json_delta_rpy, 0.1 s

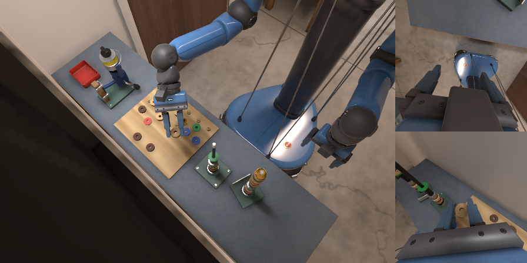R 612 -123 181, 48 56 -67, 76 -65 0, 30. L 338 240 125, 0 0 -100, 0 -100 0, 94. Base. Camera 759 162 892, -25 -30 -92, -70 72 -5

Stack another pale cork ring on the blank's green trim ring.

{"right": {"position": {"x": -1.8, "y": 14.4, "z": 18.1}, "grip": 0.28}}
